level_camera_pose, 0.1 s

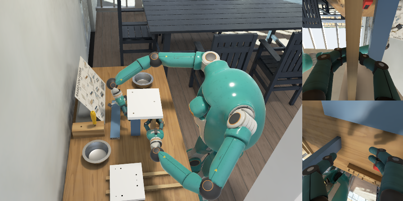R -106 1203 1135, 39 87 -30, -23 41 88, 79, tips 0 -49 145, 12 48 147, -12 48 146. L 51 1051 968, -7 2 100, -100 -3 -7, 11, tips 0 14 145, 12 -14 146, -12 -13 146. Base. Camera 1283, 2 68 73, 100 -4 0
R473801534539587470477541588079t500500500i500500500m500500500 L513763492493502600400497493011t500500500i500500500m500500500 B500500500

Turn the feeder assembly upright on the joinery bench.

R474800531543579457501548588080 L513762492493501600400496493000t500465478i500530483m500529484
